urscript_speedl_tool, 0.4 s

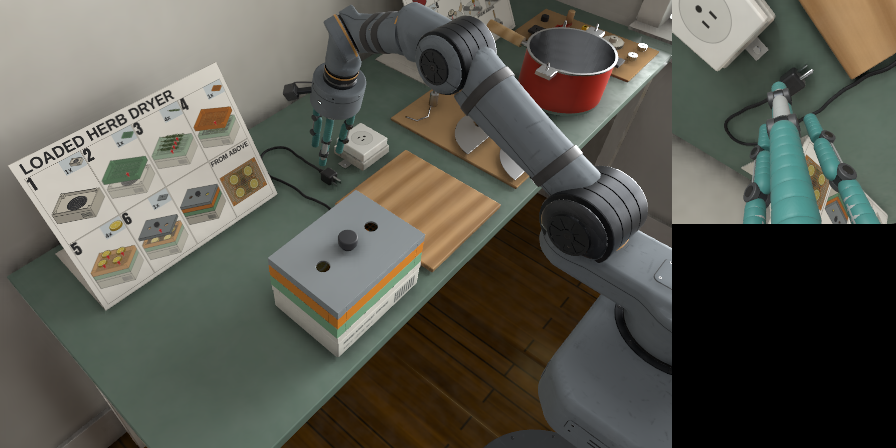R -24 799 932, -15 98 13, 73 20 -65, 46. Base. Camera 888, 0 74 67, 100 0 0

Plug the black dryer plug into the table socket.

speedl(in_tool([0.001, 0.006, 0.030, 0.00, 0.00, 0.00]), a=5)
rq_move(164)
set_base([0.000, 0.000, 0.000])
